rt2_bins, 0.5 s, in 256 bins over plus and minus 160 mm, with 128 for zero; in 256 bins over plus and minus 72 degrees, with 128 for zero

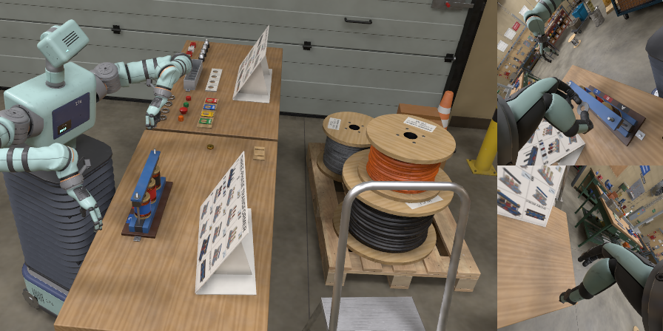R 562 -380 1061, 0 0 -100, 97 -26 0, 66, tips 12 0 105, 18 79 106, 3 79 105. L 423 95 1095, 0 0 -100, -18 98 0, 9, tips 15 -23 91, 15 -53 92, 6 -37 56. Base. Camera 1468 -1171 2085, -37 73 -58, 87 49 6

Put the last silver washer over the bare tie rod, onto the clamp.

0 128 128 128 128 128 128 47 128 128 128 128 128 128 128 128 128 127 128 70 128 128 128 236 128 128 128 128 128 128 128 128 128 128 128 128
